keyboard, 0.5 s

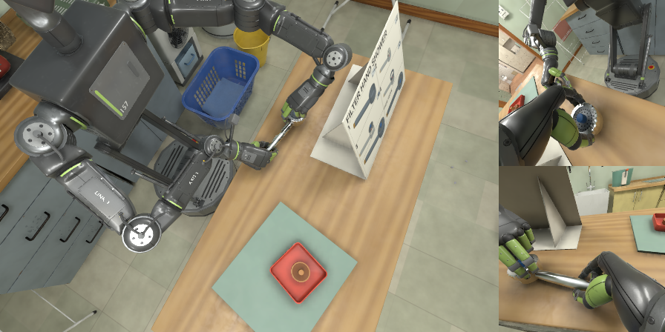R 4 769 336, 43 72 54, 78 0 -63, 10, tips 15 29 124, 15 63 126, 6 44 66, -10 42 59, -21 41 53. L 94 736 452, 0 100 -1, 85 0 53, 62, tips 14 -8 124, 24 -85 125, 6 -86 125, -10 -43 56, -22 -42 51. Base. Camera 783, -9 94 33, 100 9 0

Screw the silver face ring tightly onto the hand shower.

R> x10 thumb 0 -3 1 index 0 3 1 middle 0 0 1 ring 0 0 1 little -1 0 0 L> z14 thumb -2 47 8 index 2 -26 2 middle 0 -27 4 ring 0 1 1
